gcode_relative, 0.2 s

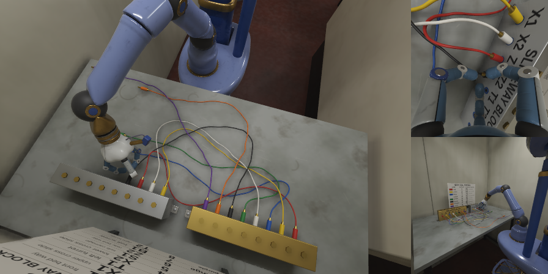R 664 -53 60, 40 29 -87, 92 -11 38, 21, tips 0 -12 131, 18 10 129, -18 11 128. Base. Camera 701 199 676, -34 -9 -94, -30 96 2

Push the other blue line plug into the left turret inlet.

G91 G1 X-6.8 Y-0.3 Z14.1 A0.0 B0.0 C0.0 S24.7
M100 (thumb) 0.0 -2.9 0.8
M100 (index) -2.6 -1.2 1.8
M100 (middle) 4.5 -3.2 3.8
